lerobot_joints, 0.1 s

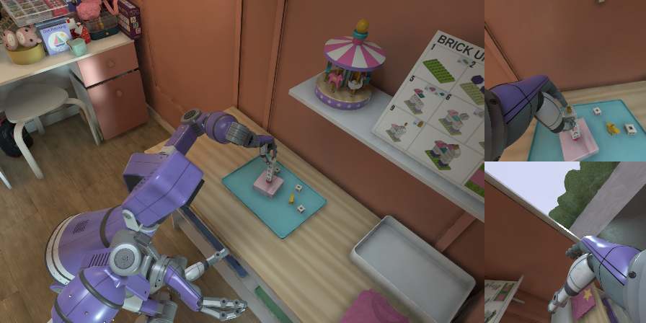R joints 68 120 33 129 -100 69 -22, 445 -263 1229, 90 44 -6, 43 -90 -10, 96, tips 15 -12 123, 21 106 124, 4 106 125, -13 107 122. L joints 134 79 -63 123 61 -102 102, 526 378 931, 38 -14 -92, -47 -88 -6, 18, tips 15 -23 124, 15 -70 125, 6 -43 74, -10 -41 65. Torso joints 187. Base. Camera 467 -566 1922, -4 68 -74, 99 11 5
{"right_j1.pos": 67.7, "right_j2.pos": 119.7, "right_j3.pos": 32.8, "right_j4.pos": 129.0, "right_j5.pos": -99.8, "right_j6.pos": 68.9, "right_j7.pos": -21.9, "right_grip.pos": 100, "right_thumb_x.pos": 14.9, "right_thumb_y.pos": -12.0, "right_thumb_z.pos": 123.1, "right_index_x.pos": 21.1, "right_index_y.pos": 105.6, "right_index_z.pos": 124.2, "right_middle_x.pos": 3.9, "right_middle_y.pos": 106.3, "right_middle_z.pos": 125.3, "right_ring_x.pos": -12.6, "right_ring_y.pos": 106.7, "right_ring_z.pos": 121.6, "left_j1.pos": 133.7, "left_j2.pos": 79.2, "left_j3.pos": -63.3, "left_j4.pos": 123.1, "left_j5.pos": 60.9, "left_j6.pos": -102.3, "left_j7.pos": 101.6, "left_grip.pos": 19, "left_thumb_x.pos": 15.1, "left_thumb_y.pos": -23.4, "left_thumb_z.pos": 124.4, "left_index_x.pos": 15.4, "left_index_y.pos": -70.2, "left_index_z.pos": 125.5, "left_middle_x.pos": 5.9, "left_middle_y.pos": -43.3, "left_middle_z.pos": 73.6, "left_ring_x.pos": -9.9, "left_ring_y.pos": -40.6, "left_ring_z.pos": 65.4, "t1.pos": 187.2, "forward.pos": 0.0, "left.pos": 0.0, "turn_left.pos": 0.0}

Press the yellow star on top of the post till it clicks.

{"right_j1.pos": 67.6, "right_j2.pos": 119.7, "right_j3.pos": 32.7, "right_j4.pos": 129.0, "right_j5.pos": -99.9, "right_j6.pos": 68.8, "right_j7.pos": -21.8, "right_grip.pos": 100, "right_thumb_x.pos": 14.9, "right_thumb_y.pos": -12.0, "right_thumb_z.pos": 123.1, "right_index_x.pos": 21.1, "right_index_y.pos": 105.6, "right_index_z.pos": 124.3, "right_middle_x.pos": 3.9, "right_middle_y.pos": 106.3, "right_middle_z.pos": 125.3, "right_ring_x.pos": -12.6, "right_ring_y.pos": 106.7, "right_ring_z.pos": 121.6, "left_j1.pos": 134.6, "left_j2.pos": 79.2, "left_j3.pos": -62.4, "left_j4.pos": 122.4, "left_j5.pos": 62.0, "left_j6.pos": -102.3, "left_j7.pos": 95.0, "left_grip.pos": 19, "left_thumb_x.pos": 15.0, "left_thumb_y.pos": -23.3, "left_thumb_z.pos": 124.4, "left_index_x.pos": 15.2, "left_index_y.pos": -69.3, "left_index_z.pos": 125.4, "left_middle_x.pos": 5.8, "left_middle_y.pos": -43.5, "left_middle_z.pos": 74.0, "left_ring_x.pos": -9.9, "left_ring_y.pos": -40.5, "left_ring_z.pos": 64.9, "t1.pos": 187.3, "forward.pos": 0.0, "left.pos": 0.0, "turn_left.pos": 0.0}
